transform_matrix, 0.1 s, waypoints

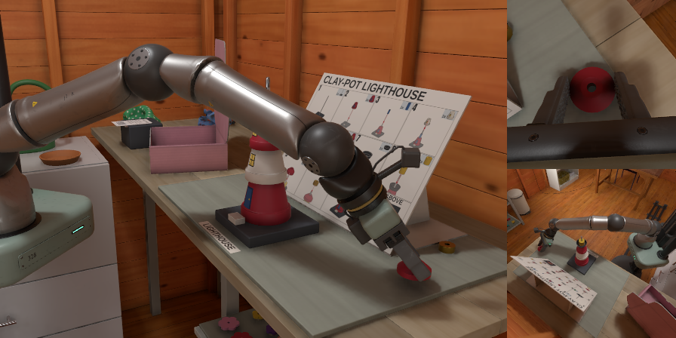R 854 0 46, 61 18 -77, 29 -96 0, 48. Base. Camera 838 -707 392, -31 91 -29, 95 33 1
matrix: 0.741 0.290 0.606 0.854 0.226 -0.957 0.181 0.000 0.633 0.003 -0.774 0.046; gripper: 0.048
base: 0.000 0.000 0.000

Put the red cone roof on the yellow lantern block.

matrix: 0.740 0.290 0.606 0.822 0.227 -0.957 0.181 0.009 0.633 0.004 -0.774 0.106; gripper: 0.038
